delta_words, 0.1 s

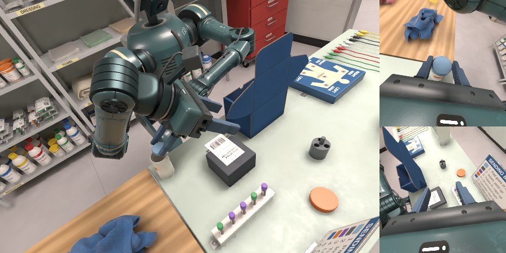R 10 277 292, 69 68 26, 35 0 -93, 62. L -199 475 409, -68 55 -48, -57 0 82, 47. Base. Camera 1414, -14 70 70, 98 20 0

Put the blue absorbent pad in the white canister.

R right 0 L left 10 down 10 near 8 tipaway 0 close 2 B500500500
